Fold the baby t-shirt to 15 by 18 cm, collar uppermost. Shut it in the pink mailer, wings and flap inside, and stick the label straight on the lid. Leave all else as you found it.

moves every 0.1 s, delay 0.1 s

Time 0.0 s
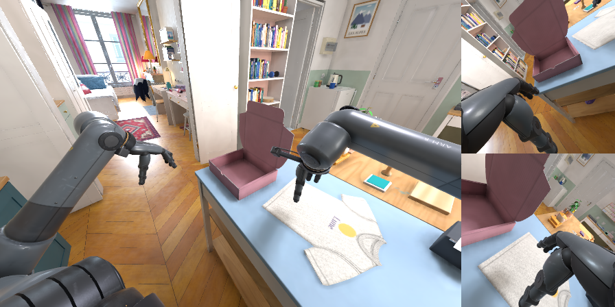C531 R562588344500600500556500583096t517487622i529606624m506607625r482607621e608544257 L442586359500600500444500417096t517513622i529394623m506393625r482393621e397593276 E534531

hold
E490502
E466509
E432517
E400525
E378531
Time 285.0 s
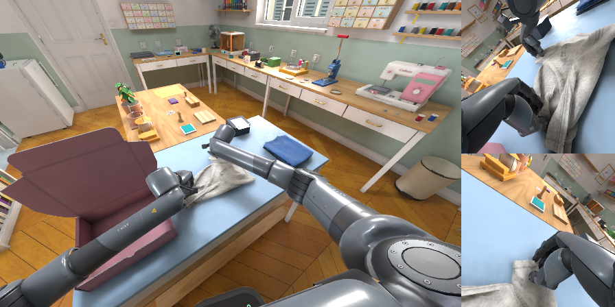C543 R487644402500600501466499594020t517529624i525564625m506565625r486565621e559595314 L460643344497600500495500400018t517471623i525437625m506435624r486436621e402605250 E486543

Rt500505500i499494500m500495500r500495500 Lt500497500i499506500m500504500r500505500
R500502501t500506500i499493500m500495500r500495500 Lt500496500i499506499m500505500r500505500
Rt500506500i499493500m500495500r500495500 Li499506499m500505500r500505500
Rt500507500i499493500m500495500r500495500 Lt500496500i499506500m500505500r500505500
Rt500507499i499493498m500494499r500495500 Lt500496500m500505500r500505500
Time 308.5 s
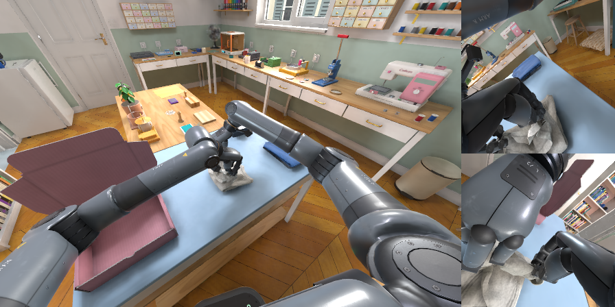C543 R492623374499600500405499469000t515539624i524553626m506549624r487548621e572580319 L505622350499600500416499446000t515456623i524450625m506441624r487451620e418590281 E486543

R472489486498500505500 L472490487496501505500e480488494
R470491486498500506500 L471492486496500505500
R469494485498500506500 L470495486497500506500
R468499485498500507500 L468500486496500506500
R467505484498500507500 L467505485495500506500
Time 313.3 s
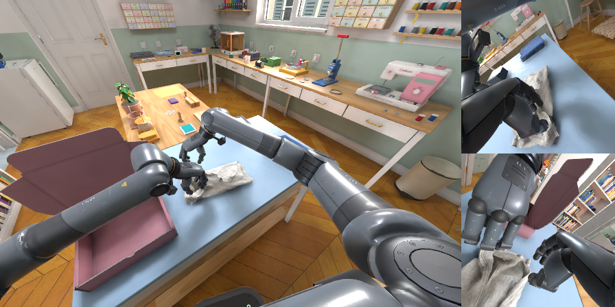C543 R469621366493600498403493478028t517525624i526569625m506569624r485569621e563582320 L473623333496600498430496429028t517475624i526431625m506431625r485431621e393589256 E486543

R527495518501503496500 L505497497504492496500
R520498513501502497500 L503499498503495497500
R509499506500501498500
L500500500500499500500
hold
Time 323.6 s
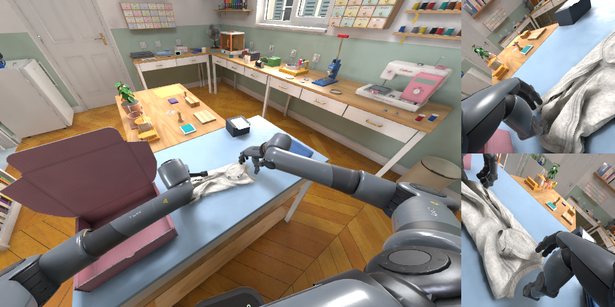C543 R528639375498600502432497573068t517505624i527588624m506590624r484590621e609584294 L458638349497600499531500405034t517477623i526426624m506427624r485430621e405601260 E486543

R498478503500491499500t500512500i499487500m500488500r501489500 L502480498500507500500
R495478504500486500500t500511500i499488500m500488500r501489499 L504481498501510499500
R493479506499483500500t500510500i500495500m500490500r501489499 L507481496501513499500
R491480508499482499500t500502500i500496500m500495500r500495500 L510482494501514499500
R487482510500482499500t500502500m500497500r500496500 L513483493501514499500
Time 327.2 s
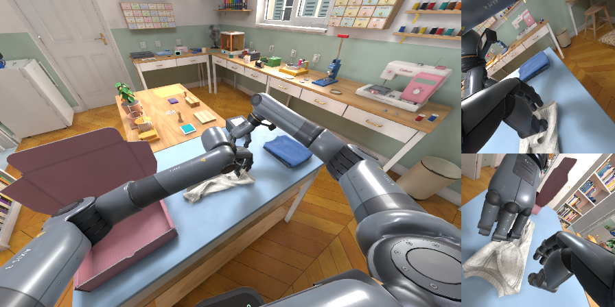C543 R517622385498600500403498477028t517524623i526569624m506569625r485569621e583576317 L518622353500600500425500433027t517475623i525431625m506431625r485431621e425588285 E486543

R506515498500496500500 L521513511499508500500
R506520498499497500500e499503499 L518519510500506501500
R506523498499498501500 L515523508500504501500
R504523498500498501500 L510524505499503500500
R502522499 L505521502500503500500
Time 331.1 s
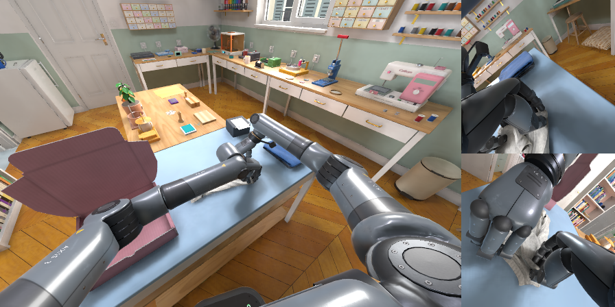C543 R519644384496600499405496469012t517532623i525561625m506559625r486558621e578584317 L528644359502600501416502446009t516468624i524443626m506441625r487444621e440592288 E486543

Rt500504500i499494500m500494500r500495500 Lt501499499m500506500r501506499
Rt500504500i499494500m500494500r500495500 Li499506498m500506499
R501504501t500505500i499493499m500494499r500495500 Lm500506499
Rt500505500i499492499m500494499r500495500 Lt501494499m500501499
Rt500506499i499493498m500495499 Lt502484496i499507498m500503498
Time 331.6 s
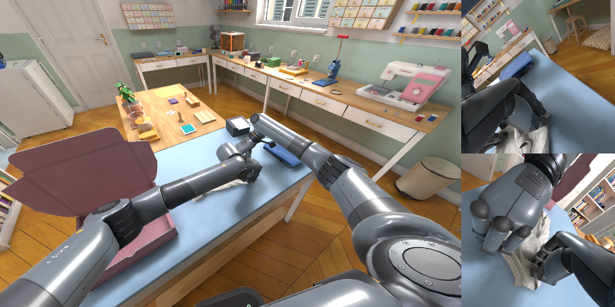C543 R519644384496600499405496469001t517536624i524555626m506552625r487551621e578584317 L528644359502600501416502446002t516468624i524451624m506449625r487452621e440592288 E486543

Ri500495498m500497498 Lt503475491i499512495m500505496
Rt501515495i499491497m500495497 Lt504472489i499515493m500507496
Rt502522492i499488495m500493496
Rt502524491i499486495m500492497
Rm500492496 Lm500508496
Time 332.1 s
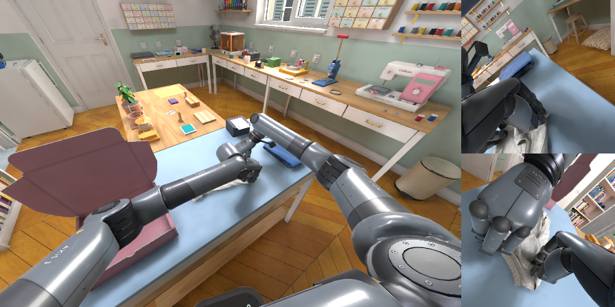C543 R519644384496600499405496469000t517537624i524552625m506551625r487547621e578584317 L528644359502600501416502446000t515464623i524450625m506448624r487452621e440592288 E486543

R501502501 L499501501
R500499500m500491496 L499498501i499516493e497496502
R499495500500500499500i499487495 L498494500
R498491500 L497490500
R497488499500500499500 L497487499499500501500
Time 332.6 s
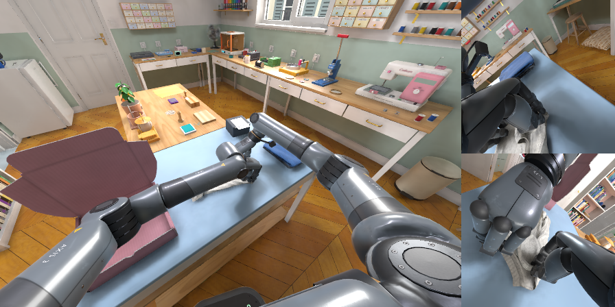C543 R519643384497600499405496469000t516538624i524551625m506551626r487547621e578583316 L528643359502600501416502446000t515464623i524450625m506448624r487452621e439591287 E486543

R497486499501500498500 L498485499
R497487499 L498486499
R497488499500500499500 L498487499
R497489500500500499500 L498489499500500501500
R498491500 L498491499
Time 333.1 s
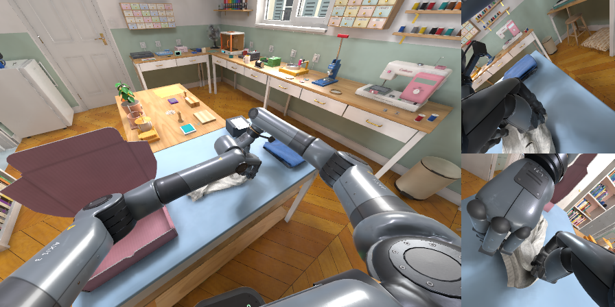C543 R518636383499600500405499469000t516538624i524551625m506551626r487547621e580581317 L526636359501600500416501446000t514463623i524451624m506448624r487452621e437589289 E486543

R499494499 L499493500
L500497500
hold
hold
R500501500 L500501500
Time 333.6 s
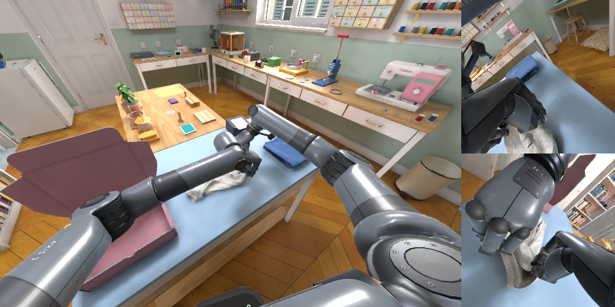C543 R517633383500600500405500469000t516538624i524551625m506551626r487547621e580580317 L526633358500600500416500446000t514463623i524451624m506448624r487452621e436587289 E486543

R501504501 L501504500
R504508501 L503509501
R505512501 L504513501
R506514502 L505514502
R506513502 L504513502
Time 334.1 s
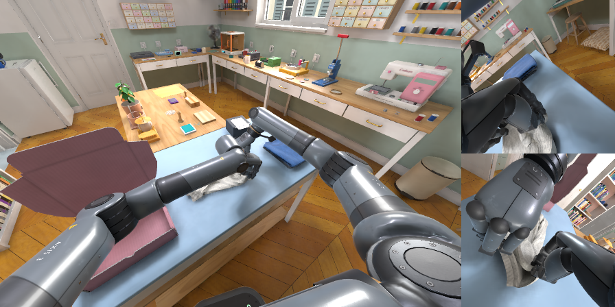C543 R519637384499600500405499469000t516538624i524551625m506551626r487547621e580581317 L527637359500600500416500446000t514463623i524451624m506448624r487452621e438589289 E486543

R505511501 L504511501
L502506500
R501502500
hold
hold
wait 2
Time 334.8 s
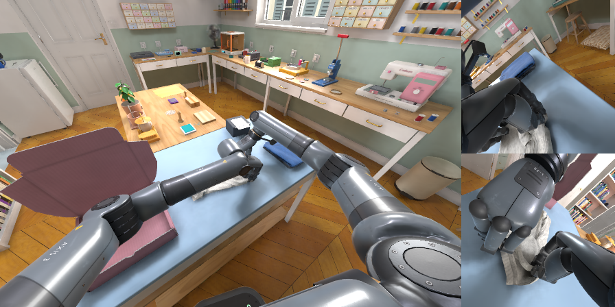C543 R521641384500600500405500469000t516538624i524551625m506551626r487547621e579583316 L529641359500600500416500446000t514463623i524451624m506448624r487452621e440590288 E486543

Rt503520492i499490496m500494496r500503500
Rt501506497i500505501m500505499r499512501
Rt501490499i501516500m500517500r498524502
Rt501484500i502517500m500521501r499517500
Rt501482500i502519498m500516499r499508499
Rt500490500i501511499m500507499r499506499
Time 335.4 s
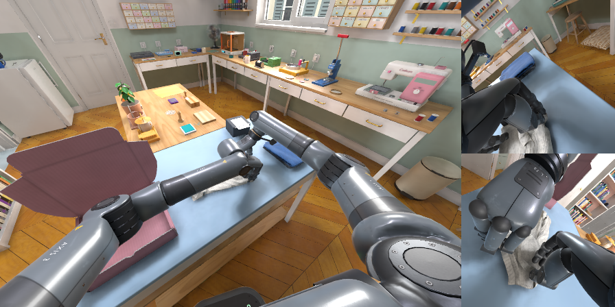C543 R520641384500600500405500469022t517528624i525564625m506568626r486567622e579583316 L528641359500600500416500446000t514463623i524451624m506448624r487452621e440590288 E486543

Rt500497500
Ri500501500
hold
hold
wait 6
R499498499e502496501
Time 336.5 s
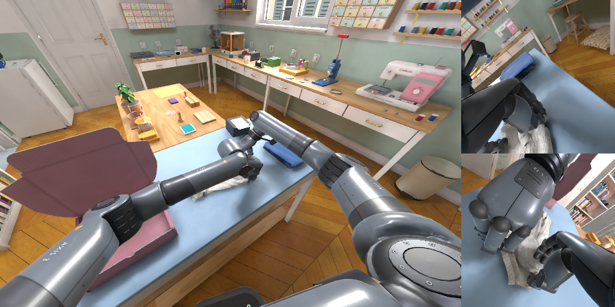C543 R521641384500600500405500469034t517522624i526572624m506572624r485572621e579583316 L528641359500600500416500446000t514463623i524451624m506448624r487452621e440590288 E486543

R497496499
R495493499
R494492497
R494491498
R495492498
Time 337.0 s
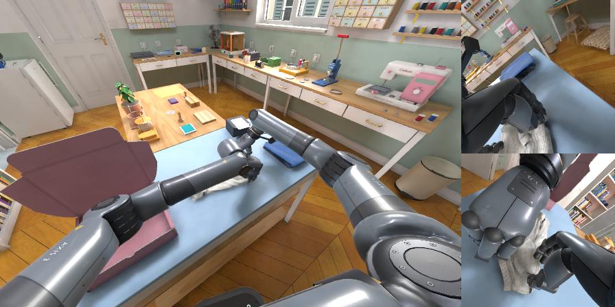C543 R518638384500600500405500469034t517522624i526572624m506572624r485572621e580581317 L529641359500600500416500446000t514463623i524451624m506448624r487452621e440590288 E486543

R496494498
hold
hold
hold
R505500502t500501500i500499500m500499500r500499500 L500501500
R509501503500500501500
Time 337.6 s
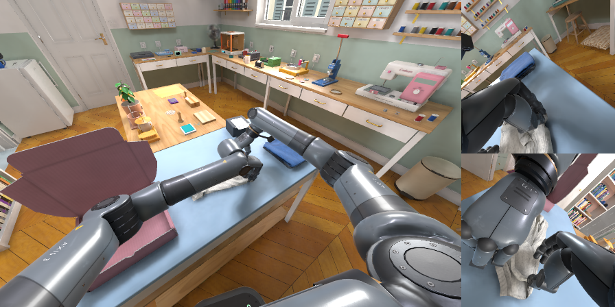C543 R517636383500600500405500469034t517522624i526572624m506572624r485572621e580581317 L529641359500600500416500446000t514463623i524451624m506448624r487452621e440590288 E486543

R512503503499500502500
R512505503499500502500 L501500499
R509506502 L501501499
R505508501500500501500 L500501499
R502510500
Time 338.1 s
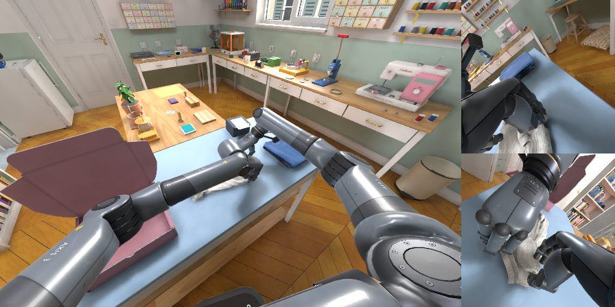C543 R522638385497600499405497469032t517522624i526571624m506571624r485571621e580581316 L529641359500600500416500446000t514463623i524451624m506448624r487452621e440590288 E486543

R501511500 L500501499
R500511500
R500510500 Lm500509496
R500506500
Li499516493
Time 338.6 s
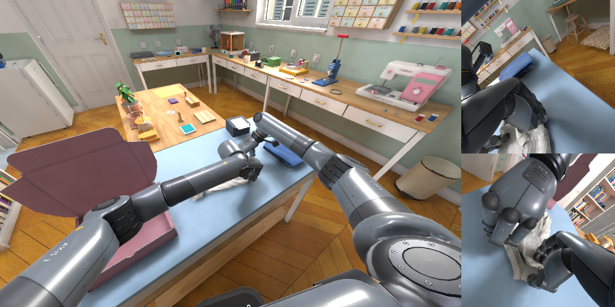C543 R523644385496600499405496469032t517522624i526571624m506571624r485571621e579583316 L529642359500600500416500446000t514463623i524451624m506448624r487452621e440590288 E486543

Lt505474490
hold
Rt500503500i500499501m500498501r500496500 Lm500509496
R499503500t500505500i500496501m500496501r501494500 Lt506474489i499516493
R498503499t500505500m500495500
R498503499t500505500i499494500m500494500r501494500 Lt506473489m500510495
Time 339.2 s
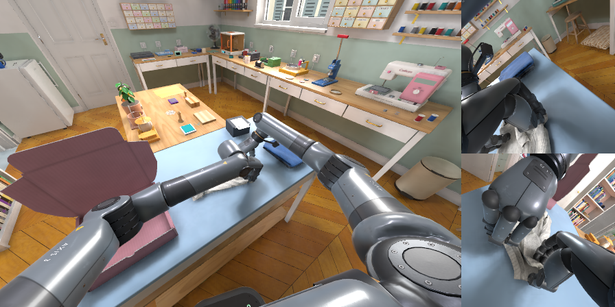C543 R523644385496600499405496469028t517525624i526569625m506569625r486568621e579583316 L529642359500600500416500446000t514463623i524452624m506448625r487452621e440591289 E486543

R498503499t499504500i499494500m500494500r501494500
R498503499t499505500i499494500m500495500r501494500
R498504499t500505500i499493500m500494500r501494499
R498504499t500505500i499493500m500494500r501494499
R498504499t500506500i499493500m500494500r501494500
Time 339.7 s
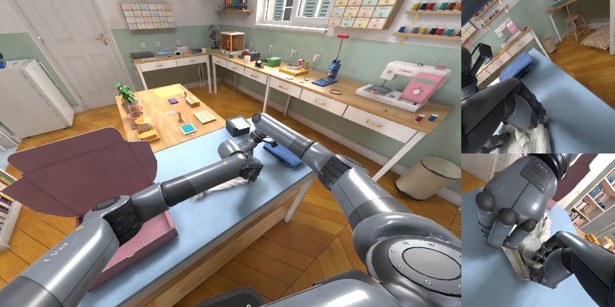C543 R521644384496600499405496469013t517531624i525561625m506561625r486559621e579584316 L529642359500600500416500446000t514463623i524452624m506448625r487452621e440590289 E486543

R499504499t500506500i499492499m500494500
R499504499t500506500i499491499m500494500r500495500
R499504499t500507499i499492498m500494499r501494500
R498504499t500508499m500493499
Rt501508497m500497498r500496500
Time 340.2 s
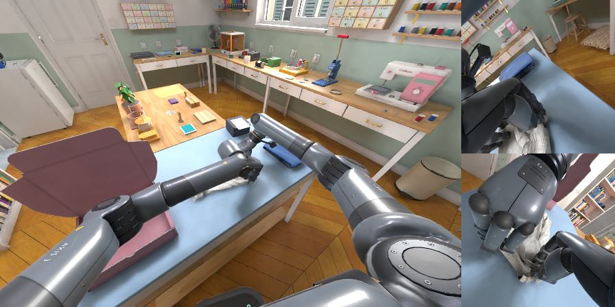C543 R520644384496600499405496469001t516536625i524553626m506553626r487551621e579584316 L529642359500600500416500446000t514463623i524452624m506448625r487452621e440590289 E486543

Rt502516495i499491497m500495498
Rt503524491i499487495m500493496
Rt503525490i499485494
hold
hold
R500501500t504524491 L499498500
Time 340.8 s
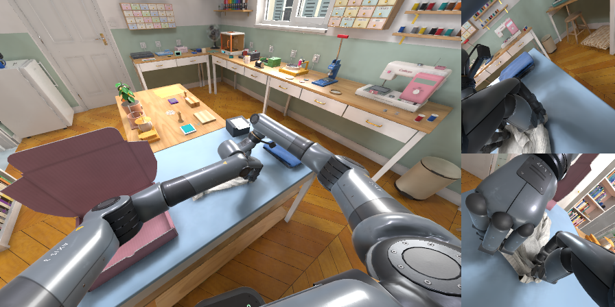C543 R519644383496600499405496469000t515537624i524551625m506552625r487547621e579584316 L529642359500600500416500446000t514463623i524452624m506448625r487452621e440590289 E486543

R499497500 L498495500
R498493500500500499500 L498493500
R497490499 L497491499
R497487499500500499500 L497490499
R497486500500500498500 L497490499
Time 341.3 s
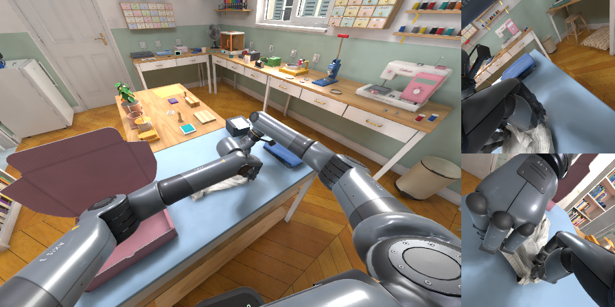C543 R518640383497600499405497469000t515537624i524552625m506552625r487547621e579583316 L528638359500600500416500446000t514463623i524452624m506448625r487452621e439590288 E486543

R496487500 L497490499
R497489499501500499500 L497491499
R498490500501500499500e503493502 L497492500
R498492500 L498494499
L499497499
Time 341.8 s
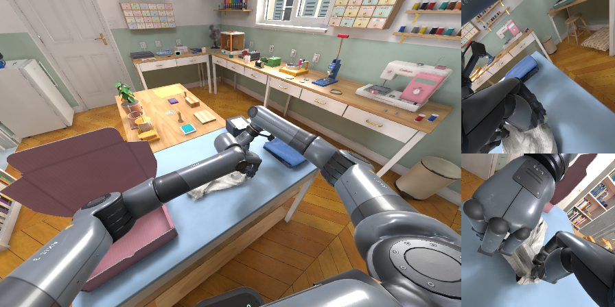C543 R517634383500600500405500469000t515537624i524552625m506552625r487547621e580580317 L526633358500600500416500446000t514463623i524452624m506448625r487452621e437588289 E486543

L500499500
hold
hold
R496494499 L497494499
R493489498 L494489498
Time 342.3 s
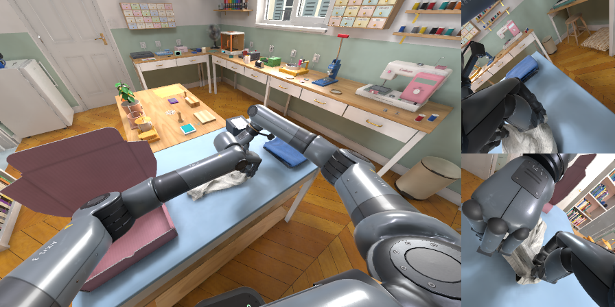C543 R517633383500600500405500469000t515537624i524552625m506552625r487547621e580579317 L526633358500600500416500446000t514463623i524452624m506448625r487452621e436588289 E486543

R490486497 L491485498
R489485496 L490484497
R488484495 L489484496
R486484495 L487484496e485492499
R484485494 L486484495
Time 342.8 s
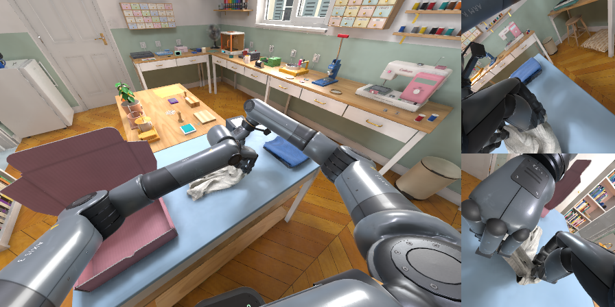C543 R511625381500600500405500469000t515537624i524552625m506552625r487547621e580578318 L521625357500600500416500446000t514463623i524452624m506448625r487452621e431586288 E486543

R482486493 L484485494
R481487493 L481487493499500501500
R479487492500500501500 L479488492
R477487490499500501500 L478488491499500501500
R476488488499500502500 L476489489499500502500
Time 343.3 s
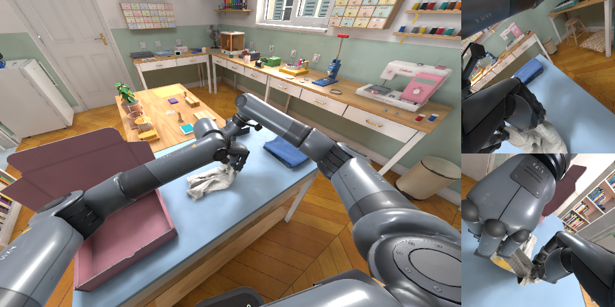C543 R500618377499600500405499469000t515537624i524552625m506552625r487547621e577576319 L511617353499600500416499446000t514463623i524452624m506448625r487452621e422583286 E486543

R475490488 L474491488
R474492488500500502500 L474494488499500502500
R473496487499500502500e491499503 L474497488
R474501488499500502500 L474501489498501502500
R474505488499500502500 L475506489
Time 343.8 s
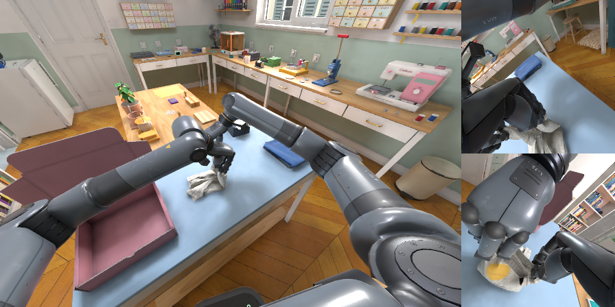C543 R486614371496600498405496469000t515537624i524552625m506552625r487547621e573576321 L497614346496600498416496446000t514463623i524452624m506448625r487452621e411582280 E486543

R474508488500500502500 L475509489499500502500
R476511489500500502500 L476512489
R478513490 L478512490499500501500
R480513491499500502500 L481513492498500502500
R483513492 L483513493
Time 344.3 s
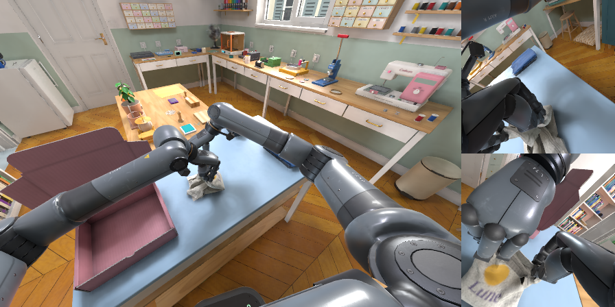C543 R473620365493600498405493469000t515537624i524552625m506552625r487547621e566579321 L484619341494600496416493446000t514463623i524453624m506448625r487452621e401584272 E486543

R485514493500500502500 L485514494499500502500
R486515494500500502500 L487515494499500502500
R488515495500500502500 L489515495
R490514495500500502500 L490515496499500501500e494500492
R492513496 L492513496
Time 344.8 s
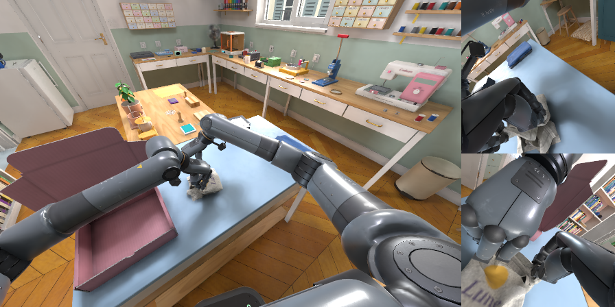C543 R465627361490599497406489469000t515538624i524552625m506552625r487547621e561584320 L476627337491599494416489446000t514463623i524453624m506448625r487452621e397585266 E486543

R493512497499500501500 L494511497499500501500
R496508498 L496507498
hold
L500500500
hold
hold
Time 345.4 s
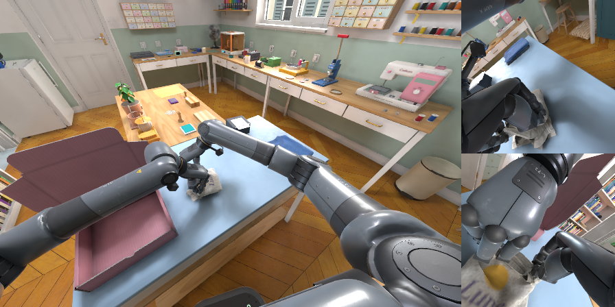C543 R463632360489599496406488469000t515538624i524552625m506552625r487547621e559586319 L474631336490599493416488447000t514463623i524453624m506448625r487452621e396585264 E486543

hold
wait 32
R494503497501500499500 L494503497501500500500
R489507495501500498500 L489507494502500498500
R488509494501500495500 L489509494503500495500
R491509496503500493500 L491510496504500493500
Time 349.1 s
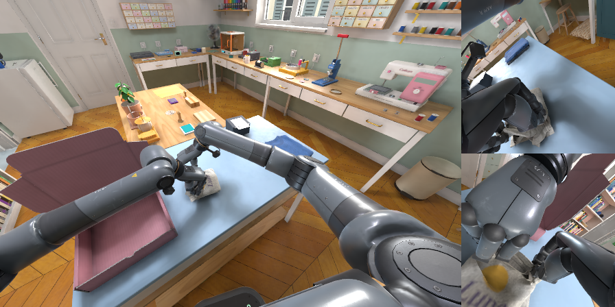C543 R460634359491600497405490469000t515538624i524552625m506552625r487547621e557586319 L471633335492600495416491447000t514463623i524453624m506448625r487452621e394586261 E486543

R494510497504500491500 L494510497505500492500
R496509498503500490500 L495509497506499492500
R497507499503500491500 L497507498505499493500
R498505499503500493500 L497506499504500494500
R499503499
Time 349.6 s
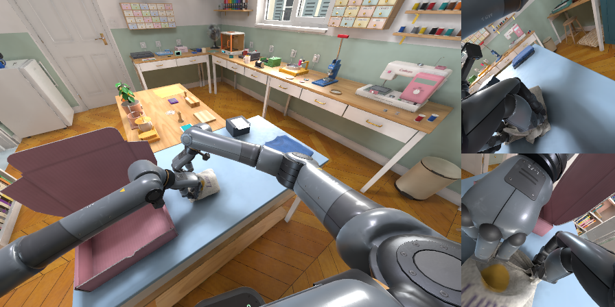C543 R458638358507600503405508469000t515538624i524552625m506552625r487547621e550584320 L469638334506600504416507446000t514463623i523453624m506448625r487452621e391589250 E486543

L500501500501500499500
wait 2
Ri499486494
Rt503518493i499491496m500496497r500504500 Lt505480492i499509496m500506497r500497501
Rt502504497i500504500m500505499r499507499 Lt504495497i501493501m500496498r499491501
Rt501492499i501512499m500513499r498517500 Lt503508500i502484501m500487500r499487500
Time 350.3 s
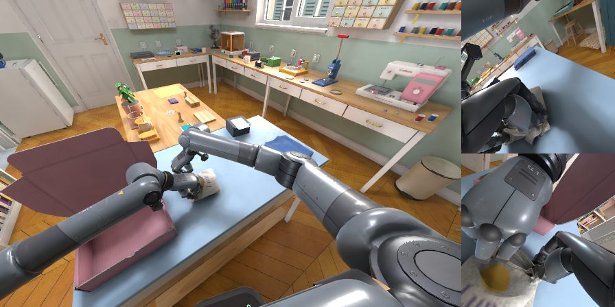C543 R457639358509600503406510469000t515538624i524552625m506552625r487548621e549583320 L469638334508600506416510446000t514463623i524453624m506448625r487452621e390590248 E486543

Rt501488500i502516500m500513500r499513500 Lt503511501i502482501m500486500r499483501
Rt501486501i501513499m500510500r499510500 Lt502513501i502484499m500488500r499489500
Rt500493501i501506500r499506500 Lt501506501i501493500m500495500
Rt500498500i500500499m500501500 Lt500502500i500498500m500499500r500498499
Rt500501500i500499500 Li500501500
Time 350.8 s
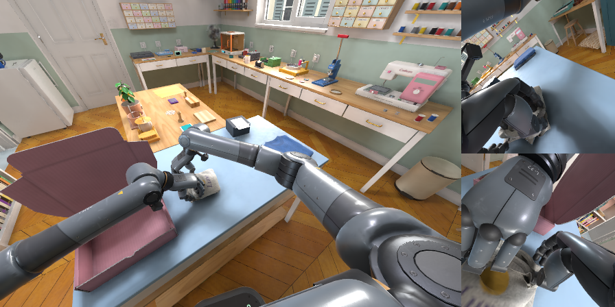C543 R457639358509600503406510469025t517526624i525568624m506567624r486565621e549583320 L469638334508600506416510446025t517473623i525432624m506433624r486434621e390590248 E486543

Ri500499500 Li500501500
hold
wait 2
R500496500 L500496500499500500500
R500491500499500501500e502494503 L500491499499500501500
R500487501499500502500 L500487499499500502500
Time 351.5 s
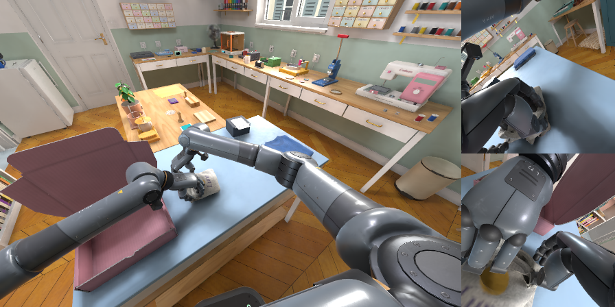C543 R457638358509600503406510469023t517527624i525567624m506567624r486567621e549583320 L469637334508600505416509446024t517473623i525433625m506433625r486433621e390590249 E486543

R500485500499500503500 L501485499498500502500
R501484501499500503500 L502485500498500503500
R503485502499500503500 L503485501498500503500
R506487504499500503500 L507487501498500503500
R509490507499500503500 L512489502
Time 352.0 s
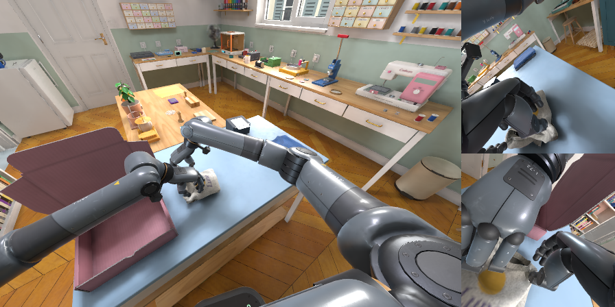C543 R458630358504600501405505468023t517527624i525567624m506567624r486567621e552581321 L469630334504600502416504446024t517473623i525433625m506433625r486433621e390586252 E486543

R511492508499500503500 L514492503499500502500
R511494507499500502500 L513493504499500502500
R507497504 L508496502
R502499501
hold
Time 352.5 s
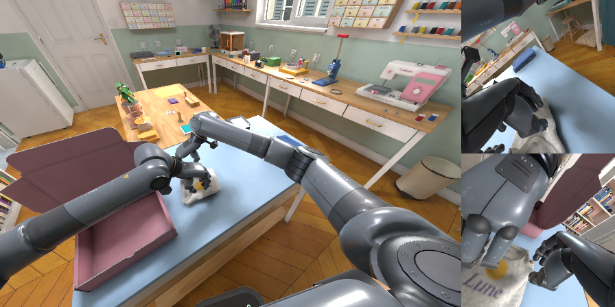C543 R462627362500600500405500468023t517527624i525567624m506567624r486567621e556580321 L475626335500600500416500446024t517473623i525433625m506433625r486433621e392586258 E486543

hold
hold
hold
R501500500
R502500501 L501500501500501500500 B500500501
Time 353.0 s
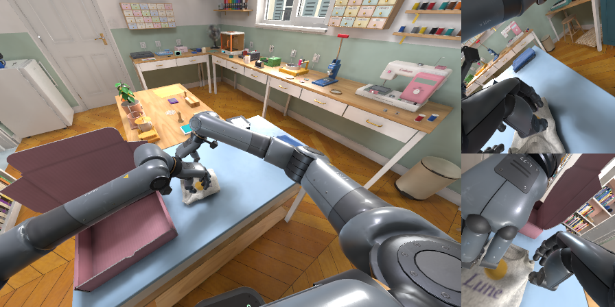C543 R462626362500600500405500468023t517527624i525567624m506567624r486567621e556580321 L475626335500600500416500446024t517473623i525433625m506433625r486433621e393586258 E486543

R502500501500501500500 L502500501 B500500503
R503500501 L503500501 B500500506
R504499501 L503500500 B500500509
R504499501500501500500 L503499500500501500500 B500500512
R506500502 L505499501500502500500 B500500514
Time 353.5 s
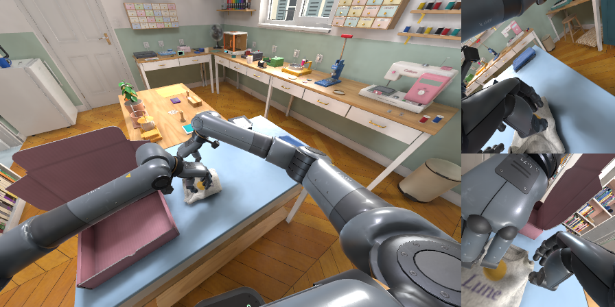C543 R464626362500600500405500469023t517527624i525567624m506567624r486567621e557580321 L476626335500600500415500447024t517473623i525433625m506433625r486433621e393586260 E486543

R510500503500502500500 L508500502500502500500 B500500515
R513500504500503500500 L511500503500502500500 B500500516
R515500504500503500500 L513499503500503500500 B500500518
R517500504500503500500 L514499503500504500500 B500500520
R517500504500503500500 L514500503500504500500 B500500521
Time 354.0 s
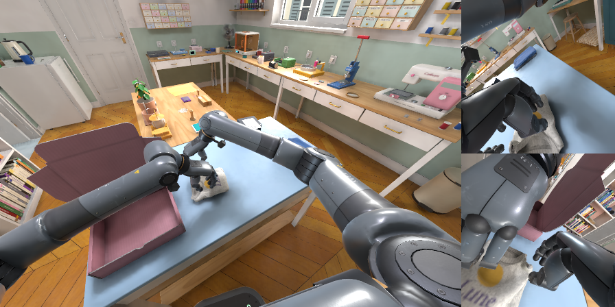C543 R470626364500600500403500474023t517527624i525567624m506567624r486567621e563581320 L482626337500600500413500451024t517473623i525433625m506433625r486433621e396587264 E486543

R519500504500504500500 L515500502500503500500 B500500522
R521500504500504500500 L516500503500503500500 B500500523
R522500504499504500500 L518500503500504500500 B500500523
R523500505499504500500e519497496 L519500503500505500500 B500500523
R524500505500505500500 L519499502500505500500 B500500523
